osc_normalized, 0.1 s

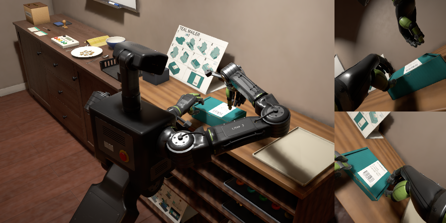R 507 -107 132, 0 0 -100, 97 24 0, 22, tips 15 28 125, 21 65 125, 4 66 125, -12 66 121, -27 68 109. L 453 29 92, 81 0 -58, -58 0 -81, 27, tips 15 -26 124, 21 -68 125, 4 -68 125, -13 -69 122, -27 -70 109. Base. Camera -675 -811 878, 64 59 -50, 67 -74 -1

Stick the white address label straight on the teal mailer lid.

[0.033, -0.103, 0.044, -0.004, -0.003, -0.019, 0.19, 0.000, -0.022, 0.000, 0.000, 0.022, 0.000, 0.000, 0.023, 0.001, 0.000, 0.023, 0.000, 0.000, 0.023, 0.000, 0.030, 0.116, 0.034, -0.001, 0.033, 0.034, 0.31, 0.000, 0.007, 0.000, 0.000, -0.007, 0.000, 0.000, 0.000, 0.000, 0.000, 0.000, 0.000, -0.003, -0.006, 0.000, 0.000, 0.000, 0.000]
